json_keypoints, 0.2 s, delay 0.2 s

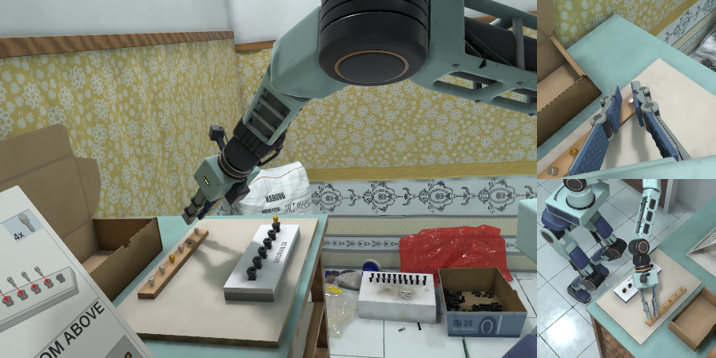R 619 -349 74, 54 -53 -65, -71 -71 -1, 19. Base. Camera 456 513 396, 1 -96 -29, -99 2 -11
{"arm": {"points": [554.3, -285.4, 152.3, 633.0, -335.7, 74.5, 605.5, -363.2, 74.2]}, "base": [0.0, 0.0, 0.000]}

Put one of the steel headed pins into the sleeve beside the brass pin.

{"arm": {"points": [555.3, -285.6, 145.8, 634.0, -336.1, 68.1, 606.5, -363.5, 67.8]}, "base": [0.1, 0.0, 0.000]}
